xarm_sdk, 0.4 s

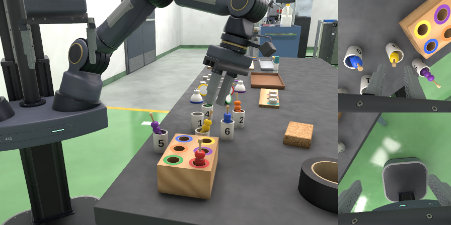R 439 78 237, 0 0 -100, 0 -100 0, 110. L 532 402 129, -8 -29 -95, 15 -95 28, 30. Camera 1066 16 324, -85 42 -33, 44 90 -1
right.set_servo_cartesian([438.7, 78.2, 236.9, 179.9, 0.1, 0.0])
right.set_gripper_position(850)
left.set_servo_cartesian([532.4, 402.4, 128.7, 163.7, 6.6, 7.0])
left.set_gripper_position(228)

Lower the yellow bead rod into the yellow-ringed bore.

right.set_servo_cartesian([438.8, 78.7, 236.8, 179.9, 0.1, 0.0])
left.set_servo_cartesian([530.7, 398.8, 113.4, 163.8, 6.6, 7.0])
